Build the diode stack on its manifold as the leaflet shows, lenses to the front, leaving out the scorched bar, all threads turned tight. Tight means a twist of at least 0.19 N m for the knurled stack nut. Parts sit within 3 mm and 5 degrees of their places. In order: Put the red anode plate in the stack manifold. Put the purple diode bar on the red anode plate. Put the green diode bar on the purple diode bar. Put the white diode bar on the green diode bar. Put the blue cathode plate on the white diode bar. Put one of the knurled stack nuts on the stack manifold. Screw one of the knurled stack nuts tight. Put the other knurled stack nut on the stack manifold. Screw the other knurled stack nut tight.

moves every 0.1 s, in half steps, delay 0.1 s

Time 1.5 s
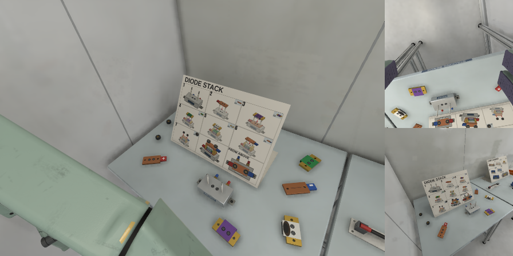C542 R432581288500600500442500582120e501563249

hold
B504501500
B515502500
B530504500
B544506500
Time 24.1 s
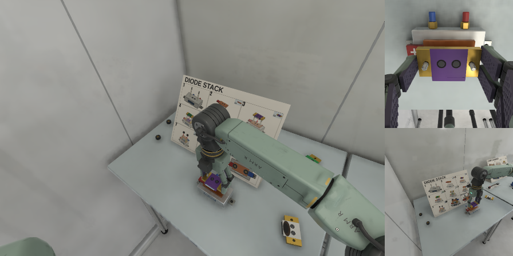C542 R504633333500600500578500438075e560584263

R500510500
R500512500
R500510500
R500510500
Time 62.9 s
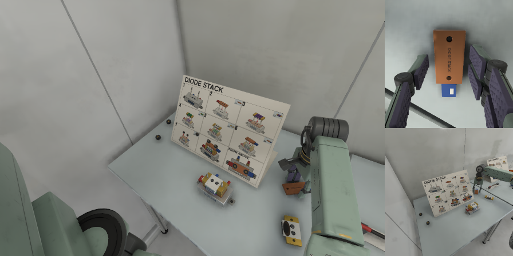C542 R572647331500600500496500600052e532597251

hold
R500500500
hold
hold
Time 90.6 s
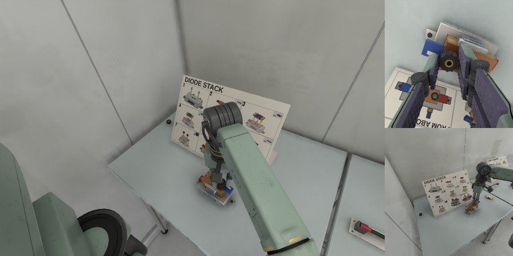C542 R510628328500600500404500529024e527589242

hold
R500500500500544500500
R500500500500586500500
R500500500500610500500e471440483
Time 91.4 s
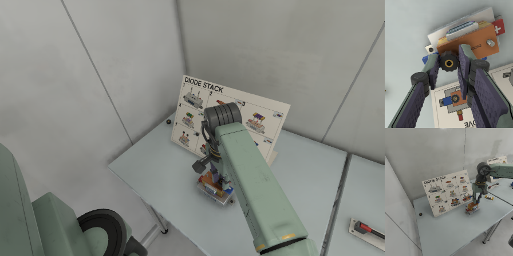C542 R510628328500600500461500592024e521578239

R498500501500610500500e500500500
R499500502500606500500e498494501
R499500502500610500500e499496502
R499500502500608500500e505506503
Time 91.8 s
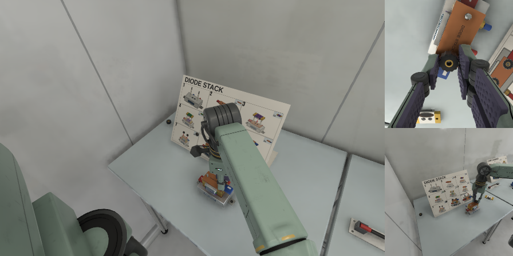C542 R510628328500600500537500593024e521577239

R499500502500610500500e502504501
R499500504501608502500e501500502
R499500504501610502500e501500502
R499500504500610500500e502500501
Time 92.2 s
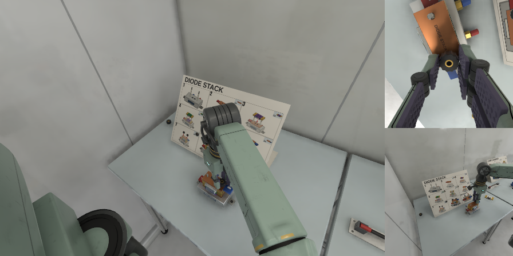C542 R510628328500600500591500541024e521577239

R499500504502610499500e503504503
R501500504502610499500e504508501
R501500504502608499500e498498501
R501500504502608499500e498498501
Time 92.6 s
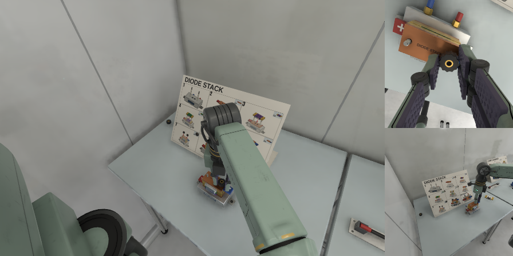C542 R510628328500600500593500464024e521578239

R501500504502610499500e503506503
R501500504500610500500e502502501
R503500503500608500500e503502503
R503500503499608498500e498494501
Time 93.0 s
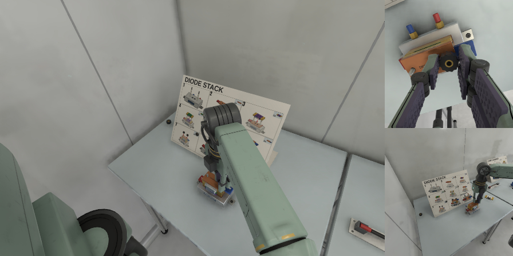C542 R509628328499600500542500409024e521578239

R503500503499608498500e500498500
R502500501499610498500e505508503
R502500501500608500500e496494499
R502500501500610500500e491484498
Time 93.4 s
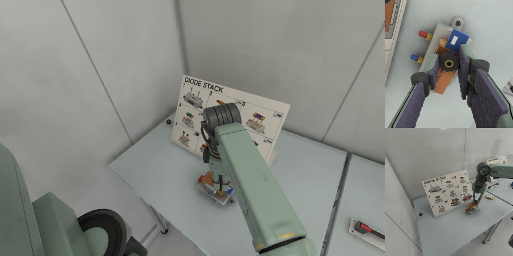C542 R509628328500600500467500406024e521578239

R502500501500600500510e491484498
R502500501500566500508
hold
hold
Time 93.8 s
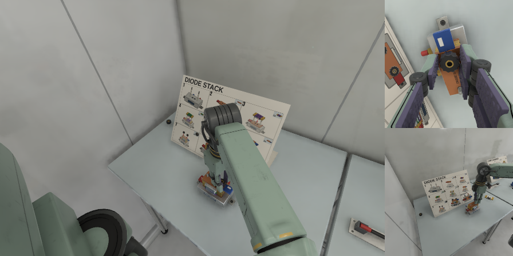C542 R510628328500600501415500447029e519575239

R500500500500500500500
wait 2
R500500500499454498500e518530505
R500500500499408498500
R500500500500384500500
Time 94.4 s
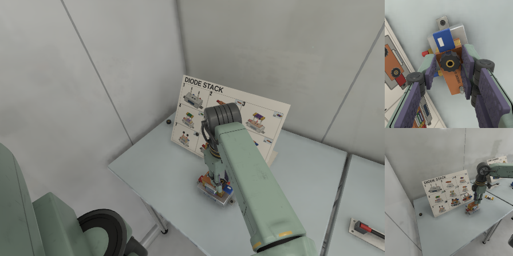C542 R510628328500600500420500440032e520576239

R500500500500386500500
R498500501500384500500e515530510
R500502500499384498500e499496502
R499500498499384498500e498496501
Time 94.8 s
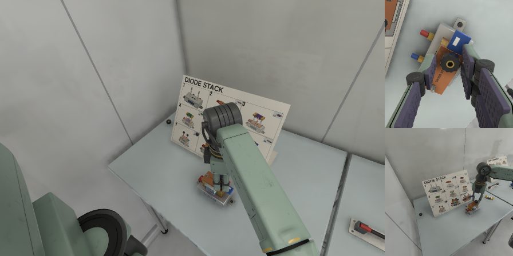C542 R510628329500600501491501400032e526587242

R499500498500382500500e500500500
R500500500500382500500e501500502
R500500500500384500500e498496501
R498500501500382500500e498496501
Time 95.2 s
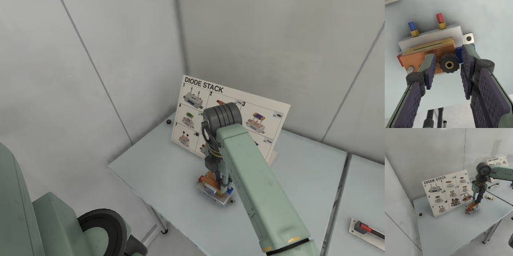C542 R510628328500600500567500426032e526586241

R500500500500386500500e498496501
R500500500500386500500e504508499
R500500500500384500500e502504499
R500500500500382500500e498494499
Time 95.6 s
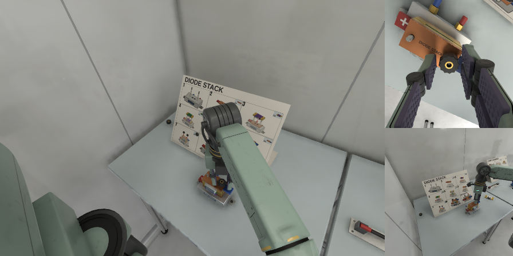C542 R510628328500600500600500499032e526586242

R500500500500382500500e500500500
R500500500500382500500e499500498
R502500499500382500500e502506501
R502500499500384500500e502502499
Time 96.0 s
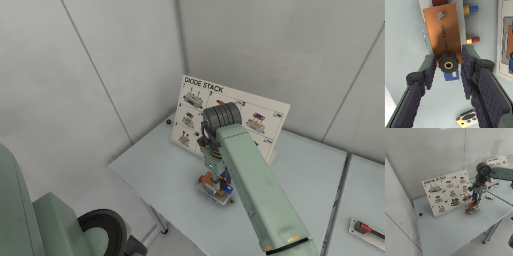C542 R510628329500600500568500574032e526587242

R500500500500384500500e497492497
R500500500500386500500e499498498
R500500500500384500500e501504498
R500500500500384500500e502504499
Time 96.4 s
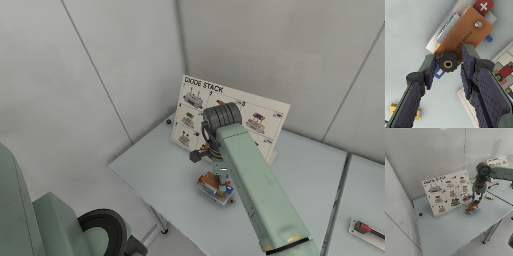C542 R510628328500600500491500600032e526586242

R500500500500382500500e500500500
R500500500500384500500e499498496
R500500500500390500485
R500500500500428500500e510520506
